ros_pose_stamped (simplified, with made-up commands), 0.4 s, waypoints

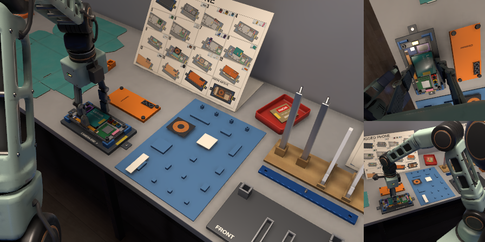R 478 177 53, 0 1 -100, 96 -29 0, 60. Base. Camera -87 -291 671, 68 25 -68, 36 -93 1
pose: {position: {x: 0.4775, y: 0.1770, z: 0.0526}, orientation: {x: -0.802, y: -0.597, z: -0.005, w: 0.005}}
gripper: {position: 0.0601}
base: {forward: 0.0000, left: 0.0000, turn_left: 0.000}

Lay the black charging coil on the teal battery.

pose: {position: {x: 0.4799, y: 0.1682, z: 0.0700}, orientation: {x: -0.802, y: -0.597, z: -0.005, w: 0.005}}
base: {forward: 0.0000, left: 0.0001, turn_left: 0.000}
